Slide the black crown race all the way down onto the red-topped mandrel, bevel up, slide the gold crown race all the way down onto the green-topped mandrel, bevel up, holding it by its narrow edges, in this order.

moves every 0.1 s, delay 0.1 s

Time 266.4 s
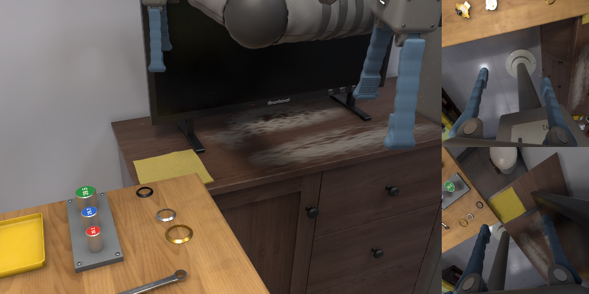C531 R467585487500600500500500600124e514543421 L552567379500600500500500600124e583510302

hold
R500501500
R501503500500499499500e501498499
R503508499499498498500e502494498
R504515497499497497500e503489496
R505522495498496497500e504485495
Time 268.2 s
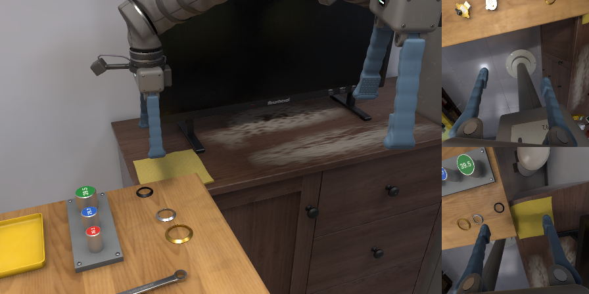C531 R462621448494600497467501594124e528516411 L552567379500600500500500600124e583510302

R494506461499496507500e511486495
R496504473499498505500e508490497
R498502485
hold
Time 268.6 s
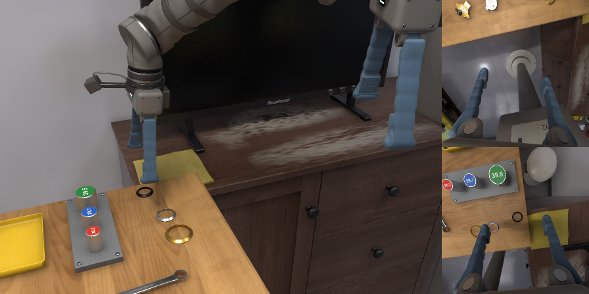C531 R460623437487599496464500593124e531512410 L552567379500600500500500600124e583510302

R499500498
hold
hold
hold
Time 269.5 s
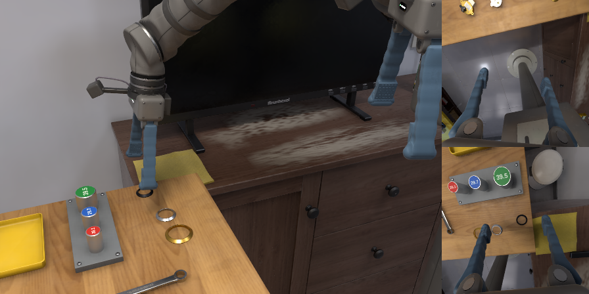C531 R460627437485598486465508593098e526511416 L559567370500600500500500600124e593512292

R500519500487501502460e482508520 L526500465
R500518500489501502460e485512514 L516500479
R500515501491501502460e488512510 L507500490
R500509500494501501469
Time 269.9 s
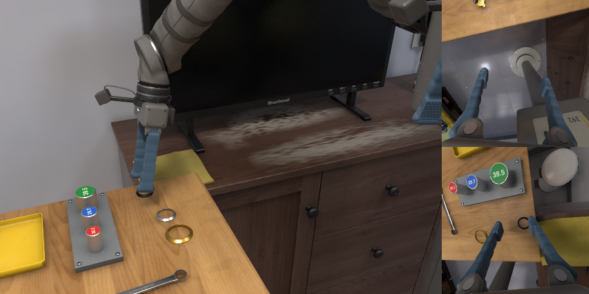C531 R460633437483594472465521591034e521515422 L567567359499600501500499600124e604513284

hold
hold
R500500500
hold
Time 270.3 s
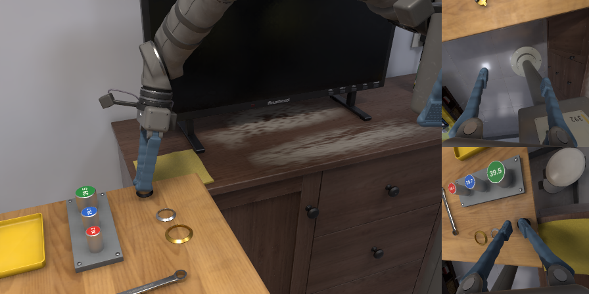C531 R460635437483593468466525591016e520516423 L567567359500600500500500600124e603513284

R500501501
R500507500e500510493
R500512500e500518489
R501512499e500517489
R503507500
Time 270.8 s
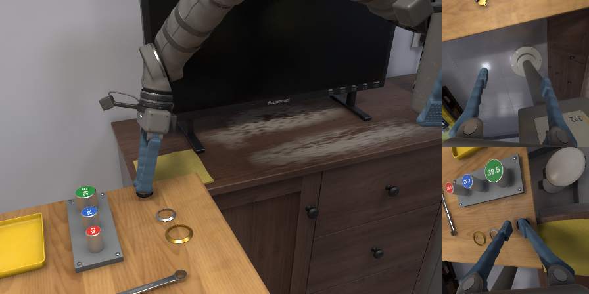C531 R460638437483593468466525591016e520520420 L567567359500600500500500600124e603513284

R509503502
R517501503
R527500505
R534500506
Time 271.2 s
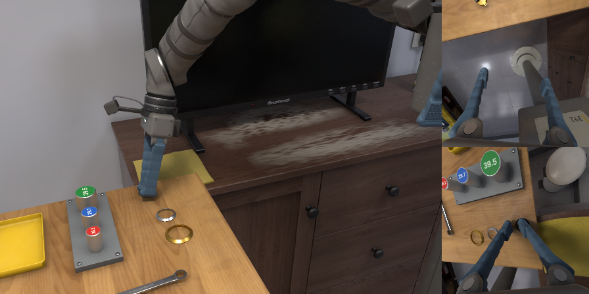C531 R465639438482593468466524591016e521519419 L567567359500600500500500600124e603513284

R541500509e508486497
R545501510e507486498
R543500511e506488500
R539501511e504491501
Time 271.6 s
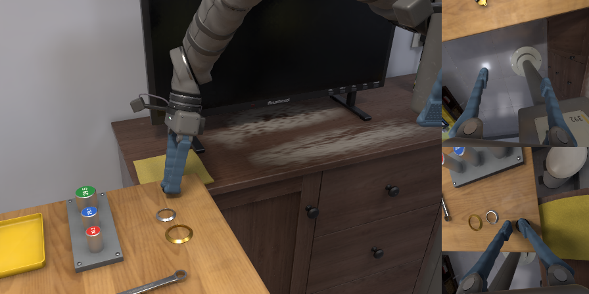C531 R478639441482593468466524591016e524515418 L567567359500600500500500600124e603513284

R530500510
R522500508
R513501505
hold
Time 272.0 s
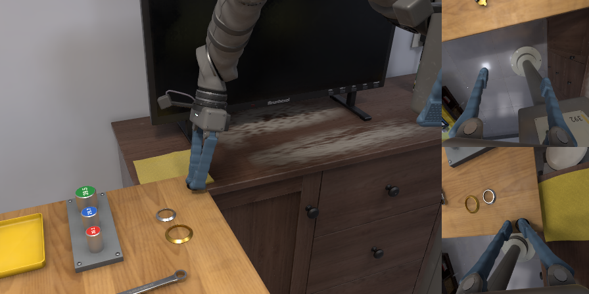C531 R488639444482593468466524591016e524513418 L567567359500600500500500600124e603513284

hold
hold
hold
R502500500
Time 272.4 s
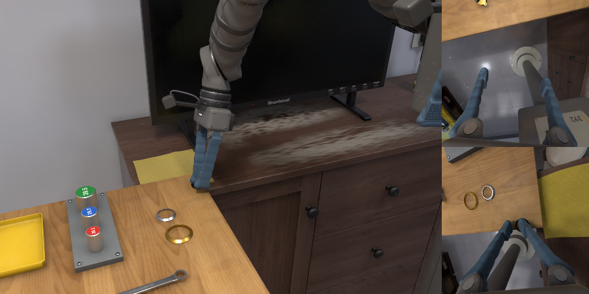C531 R489639444483593468466524591016e524513418 L567567359500600500500500600124e603513284

R504500501
R505499502
R504499502
R502494501501499499500
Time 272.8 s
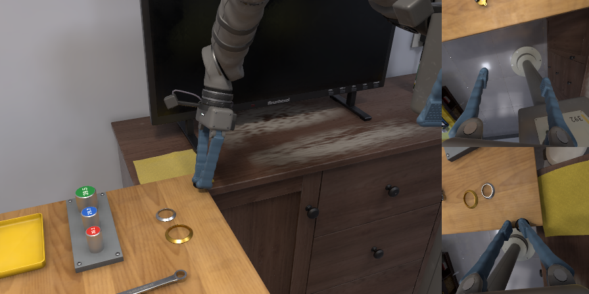C531 R490639445483593468466524591016e524513418 L567567359500600500500500600124e603513284

R501491500503499496528
R502491501506498492500
R503495503510498487500
R504498506512498484500e509505485
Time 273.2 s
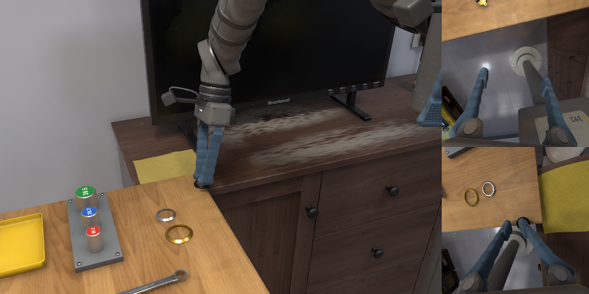C531 R491636445491596474466522592037e527511415 L567567359500600500500500600124e603513284

R504499506513498483500e507510485
R505499507513498483500e505514486
R505500506513497483500e503519485
R505500505513497483500e501522487
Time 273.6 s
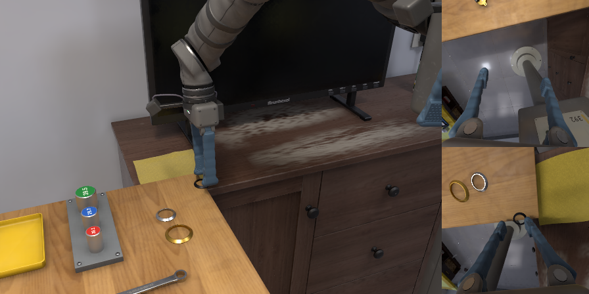C531 R493636447511599489467514593044e529515410 L567567359500600500500500600124e603513284

R504500505513497483500e499524489
R504500506514498483500e497525492
R504501506513498483500
R505501506513497483500
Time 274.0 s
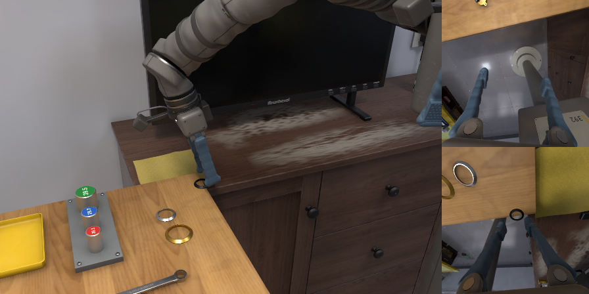C531 R494636449532595506466506594044e528524407 L567567359500600500500500600124e603513284

R505501506512497484500
R503501504509498488500
hold
hold
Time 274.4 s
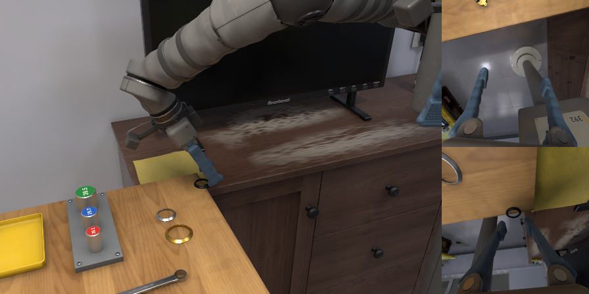C531 R495636451545587517464500593044e526531407 L567567359500600500500500600124e603513284

R501500500
hold
R500501499
R500508499
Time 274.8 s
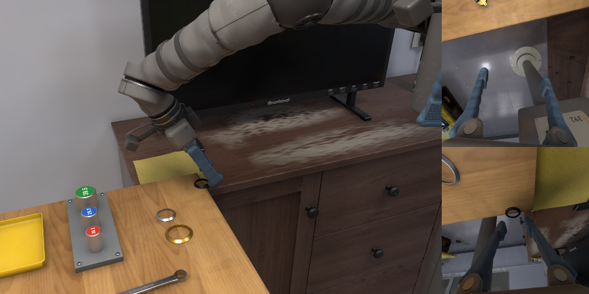C531 R495636451546587517464500593044e526531407 L567567359500600500500500600124e603513284

R499516499
R500519500
R499516500
R499510500
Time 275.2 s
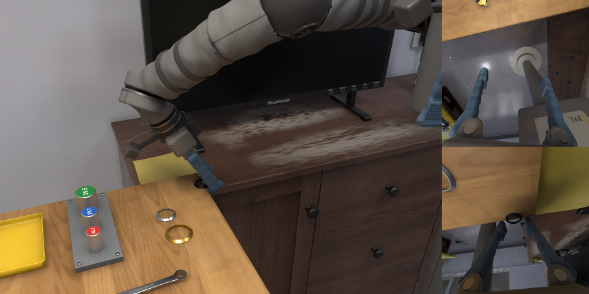C531 R495642451546587517464500593044e525536407 L567567359500600500500500600124e603513284

Re498500502
hold
hold
hold
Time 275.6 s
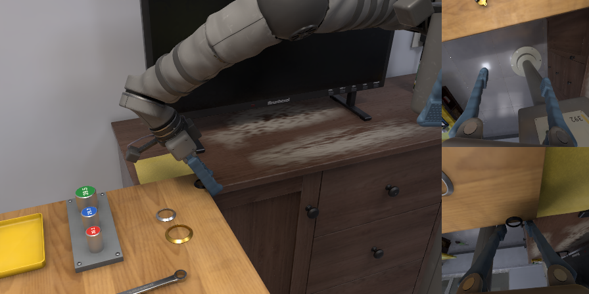C531 R495643451545587517464500593044e525536408 L567567359500600500500500600124e603513284

R500501500500500500490
R500501500500500500490
R500501500500500500490
hold
R499501501500500500486
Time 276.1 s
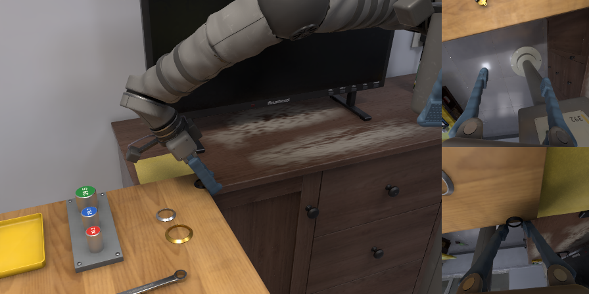C531 R495643451545588517464500593034e525536408 L567567359500600500500500600124e603513284

hold
hold
hold
hold
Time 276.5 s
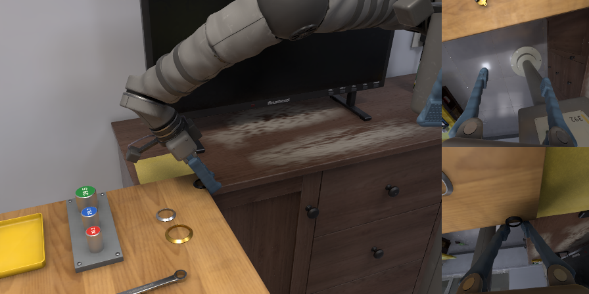C531 R495643451545588517464500593026e525536408 L567567359500600500500500600124e603513284

hold
R500500500500500500493
R500500500500500500504
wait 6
R500490500
R499479499
R490468492
R479466484
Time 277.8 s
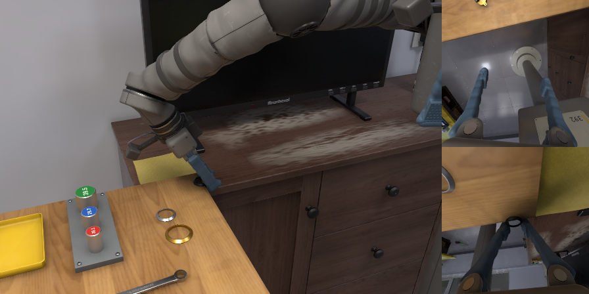C531 R495639451545588517464500593026e526532407 L567567359500600500500500600124e603513284

R472474480501494499500e499491504
R470483481500487499500
R470491483500480500500
R470493484500478500500
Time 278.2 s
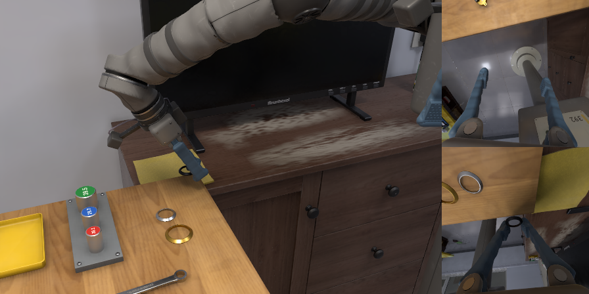C531 R486630444544587522456500590026e526530408 L567567359500600500500500600124e603513284

R471494485500477500500
R471493485500477500500
R471493485500477501500
R470493484500477501500e499503500
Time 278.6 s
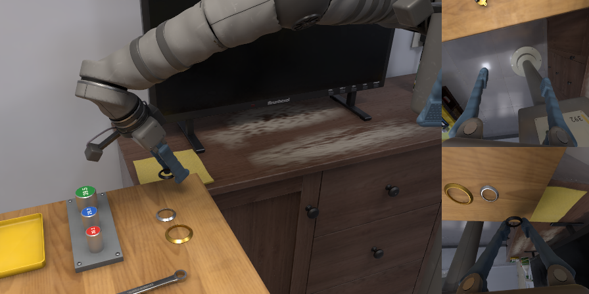C531 R475627439536587533433500574026e526533407 L567567359500600500500500600124e603513284

R470494483500477501500
R470494483499477500500
R471494482499477500500
R471494481500477500500
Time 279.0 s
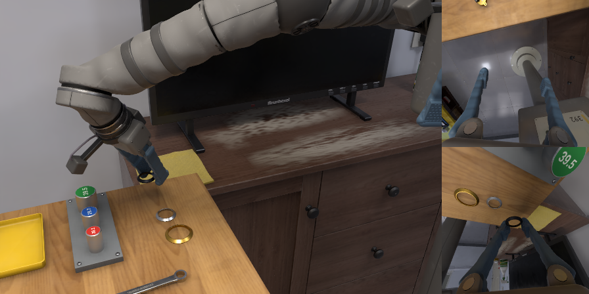C531 R465625433526587541415500552026e525535408 L567567359500600500500500600124e603513284

R472495479500477501500
R474496477500477501500
R476496475500477501500
R478496473500477500500
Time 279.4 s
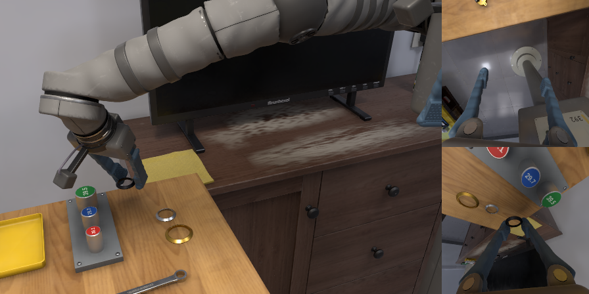C531 R456623425513587547404500527026e525538407 L567567359500600500500500600124e603513284

R480497471500477500500e502504497
R483499470500477500500
R485499468499477500500
R487500467499477500500
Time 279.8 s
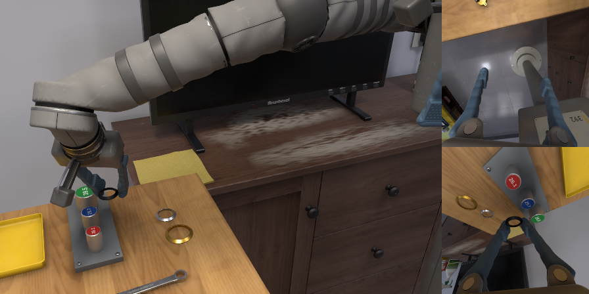C531 R449622415500587549400500499026e525540406 L567567359500600500500500600124e603513284

R488502467499477501500e511506488
R489505469500478501500
R492511477500482501500
R495516486500488500500
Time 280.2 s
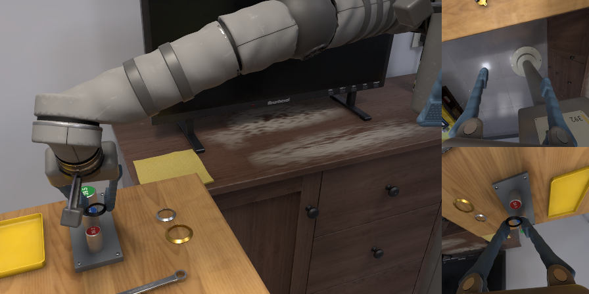C531 R445623404486587547404500472026e528543403 L567567359500600500500500600124e603513284

R497513494
hold
hold
R500500500
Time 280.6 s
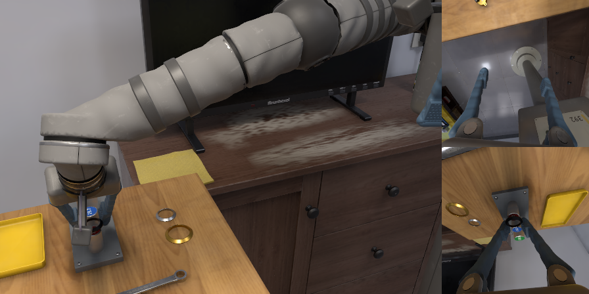C531 R444627401483587545406500465026e529545402 L567567359500600500500500600124e603513284

hold
R500501500
R500502500
R500504500
R500505500
R500506499
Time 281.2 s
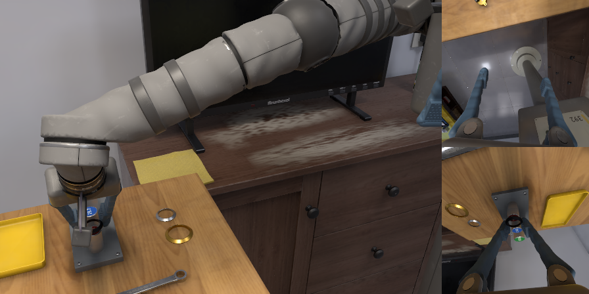C531 R444628401483587545406500465026e528546403 L567567359500600500500500600124e603513284

hold
R500502500
hold
hold
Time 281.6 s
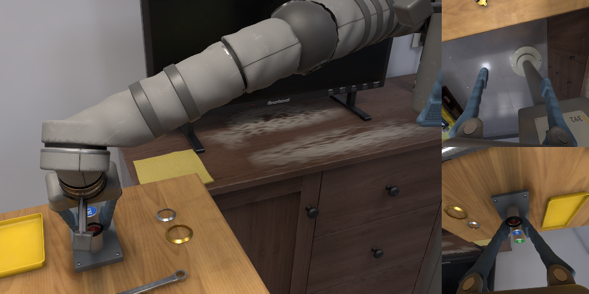C531 R444629401483587545406500465026e528547403 L567567359500600500500500600124e603513284

hold
R500501500
R501502499
R501504500
R500505500
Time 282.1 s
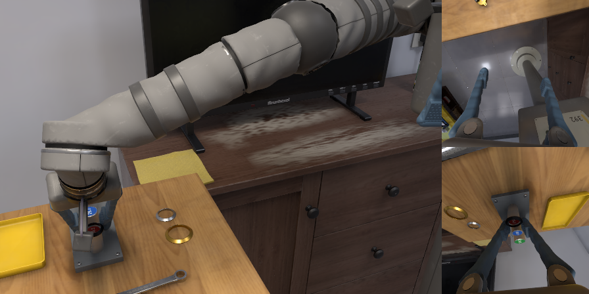C531 R444630401483587545406500465026e528547403 L567567359500600500500500600124e603513284

R500509500
R500512500
R500513500
R500513500
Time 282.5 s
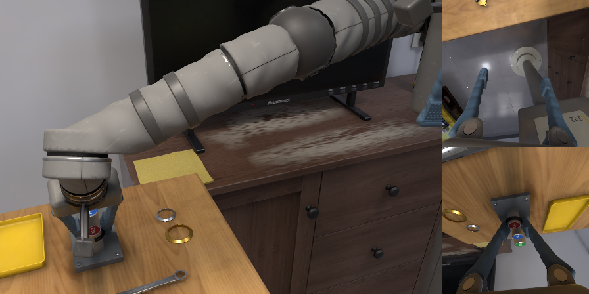C531 R444633401483587546406500465026e528550403 L567567359500600500500500600124e603513284

R500509500
hold
hold
hold
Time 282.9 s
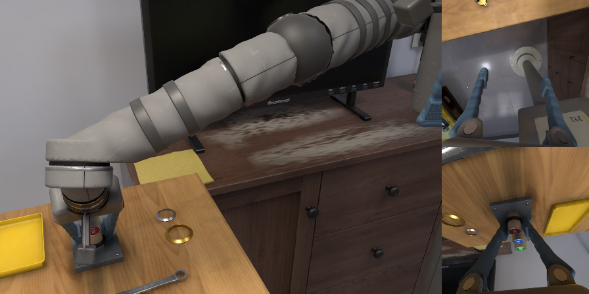C531 R444636401483587545406500465026e527551404 L567567359500600500500500600124e603513284

R500500500500500500523
hold
hold
hold
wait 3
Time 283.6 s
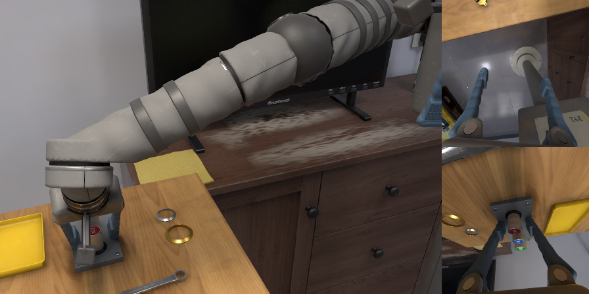C531 R444636401483587545406500465049e527551404 L567567359500600500500500600124e603513284

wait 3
R500492500497507499500
R500484500493514498500
R500478500491520498500
R501477500490521497500e482500522
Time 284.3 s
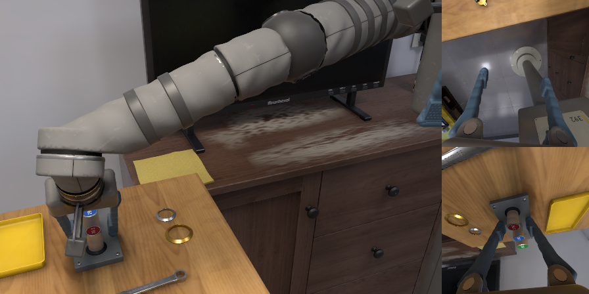C531 R444631401490590542403500478049e524550408 L567567359500600500500500600124e603513284

R506479500490521497500
R511483500490521496478
R517488501491522497500
R521494501491522496500
